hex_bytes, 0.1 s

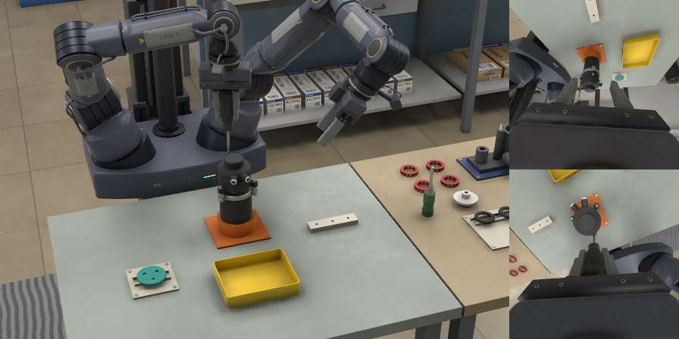R -79 861 1657, 0 100 0, -100 0 4, 29. L 134 877 1595, -57 82 3, -5 0 -100, 61. Base. Camera 1146, -1 52 85, 100 2 0

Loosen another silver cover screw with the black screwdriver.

8028017F27FD7FCA1AD4B80080080080080080072A800800800
